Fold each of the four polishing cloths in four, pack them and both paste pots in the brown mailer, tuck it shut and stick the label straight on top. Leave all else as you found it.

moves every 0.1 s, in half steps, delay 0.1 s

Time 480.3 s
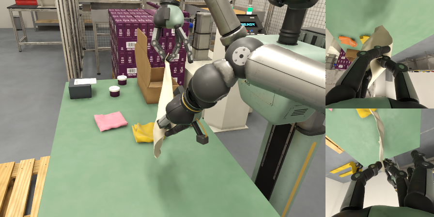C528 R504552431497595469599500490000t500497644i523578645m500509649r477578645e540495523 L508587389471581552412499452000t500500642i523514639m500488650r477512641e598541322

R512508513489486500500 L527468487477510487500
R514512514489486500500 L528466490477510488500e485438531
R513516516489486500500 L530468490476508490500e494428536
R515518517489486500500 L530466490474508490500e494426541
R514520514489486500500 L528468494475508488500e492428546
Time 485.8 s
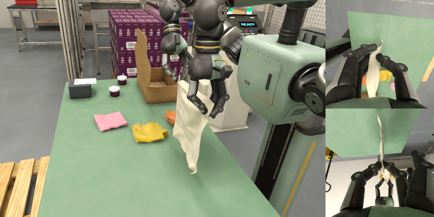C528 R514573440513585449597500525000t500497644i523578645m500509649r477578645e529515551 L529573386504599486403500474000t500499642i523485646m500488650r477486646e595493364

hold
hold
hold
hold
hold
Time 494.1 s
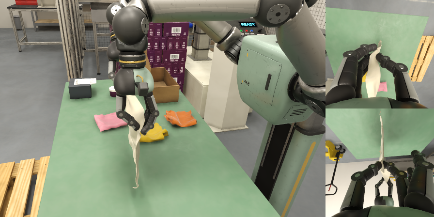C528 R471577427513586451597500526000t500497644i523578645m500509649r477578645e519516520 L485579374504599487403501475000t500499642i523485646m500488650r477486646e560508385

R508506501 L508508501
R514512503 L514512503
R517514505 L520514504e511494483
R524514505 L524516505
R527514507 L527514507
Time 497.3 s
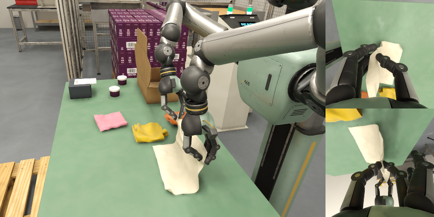C528 R516610439521586454596490525000t500497644i523578645m500509649r477578645e517529545 L530613386514598489404511474000t500499642i523485646m500487650r477486646e576512352

R494510498502500494500 L493508497502500494500
R486518497504500491500 L486518497502502490500
R481524494504498491500 L482522497503502488500
R480530496504498491500 L478528496503502486500
R480532496506500491500 L479530494505502487500
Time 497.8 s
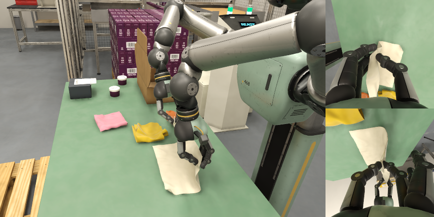C528 R512615438527586456595483526000t500497644i523578645m500509649r477578645e515531542 L526617385522597491405519476000t500499642i523485646m500487650r477486646e570514355

R479540494506500491500 L479536494504502489500
R477542493506500491500 L477538493504502489500e457526526
R479544494505500493500 L479540494504502489500e456528530
R483542495504500495500 L483538495504502489500
R486540497504498495500 L485536494504500491500
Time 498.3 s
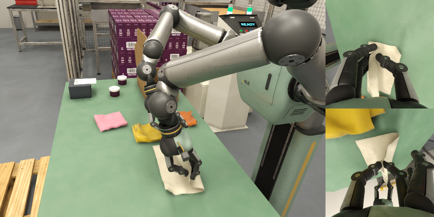C528 R506626437534585461593474525000t500497644i523578645m500509649r477578645e510536534 L520627383533594495407531479000t500499642i523485646m500487650r477486646e559521361

R491536496505498498500 L489532496505500493500
R493532497505500498500 L493530497504500495500
R494526498503500497500 L494526498504500495500
R496522499503500497500 L494520498
R496518499503500499500 L496516499501500498500
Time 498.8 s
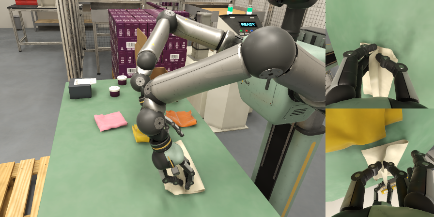C528 R503635436537586464592470525000t500497644i523578645m500509649r477578645e507541527 L517636382539592499410538480000t500499642i523485646m500487650r477486646e552529364

R500510500 L500510500
R502506501502498501500 L502506501503498499500
R502502501 Le494514498
hold
hold
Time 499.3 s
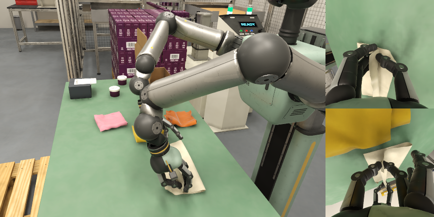C528 R502638436538586466592470525000t500497644i523578645m500509649r477578645e506543524 L516638382540592500410539480000t500499642i523485646m500487650r477486646e551532364

hold
hold
hold
hold
hold
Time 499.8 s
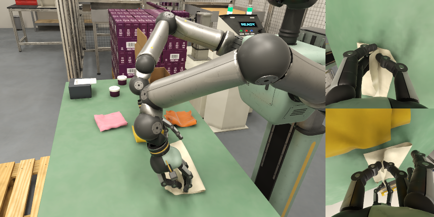C528 R502638436538586466592470525000t500497644i523578645m500509649r477578645e506543524 L516638382540592500410539480000t500499642i523485646m500487650r477486646e551532364

R500498500506498500500t500525484m500455468 L500498500502500501500t500500498i500506500m500508495r500505500
R498496499510498502500t500516490i500507497m500466477r500507497 L498500499t500520503i500502500m500501495r500502500
R497496497507498503500t500497498i500517491m500490492r500515491e502486473 L496500499502500505500t500526503i500498500m500497494r500497500
R494500498502500505500t500484501i500515491m500508497r500517490e501492486 L496500499499500508500t500531503i500493500m500494495r500493500
R491500496498500510500t500481502i500513491m500511498r500517488e500496494 L492500499497500514500t500515501m500492499
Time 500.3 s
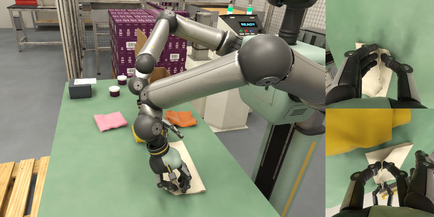C528 R501638435537588471592470524000t500496643i523589640m500510648r477587641e507540520 L515638382538592501409538480010t500515644i523486646m500487645r477486646e551532363

R488500497496500511500t500481502i500509493m500511499r500512491e500498500 L489500500497500518500t500503500m500495502e512506475
R484500498495500513500t500490500i500509492m500507500r500508493 L486500499496500520500t500496500e513514468
R480500496497500514500t500497500i500506495m500502500 L483500495496500522500r500499500
R478500496497500514500t500501500r500502498 L478500496496500522500t500497500
R476498495497500514500 L476498495496500522500e511508478
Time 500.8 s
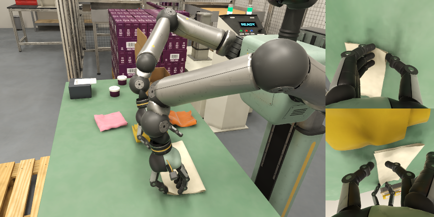C528 R495638434525591468595482525025t500478645i523602629m500520646r477602629e507539521 L509639381520598497404519479024t500522645i523481647m500480646r477481646e556533355

R474496494497500512500 L474496496496500522500e509516478
R474496494498500510500m500499500 L474496494494500519500e507512483
R476492495498500506500 L479492494497500514500e501504496
R480482496499502502500 L482484497
R486472497503506503500 L488482497500500504500
